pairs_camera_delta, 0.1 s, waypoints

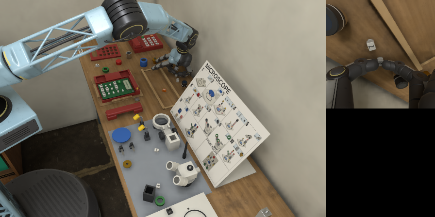R 73 -188 1457, -12 54 83, -93 -35 9, 5, tips 0 -16 159, 30 124 157, 0 13 161, -30 124 157. Base. Camera 933, 5 -69 -72

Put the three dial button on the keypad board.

position x=+0 y=+0 z=+0 grip=-2 thumb thumb_x=+0 thumb_y=+0 thumb_z=-2 index index_x=+0 index_y=-6 index_z=+5 middle middle_x=+0 middle_y=-1 middle_z=-2 ring ring_x=+0 ring_y=-5 ring_z=+5 | base forward=+0 left=+0 turn_left=+0.0
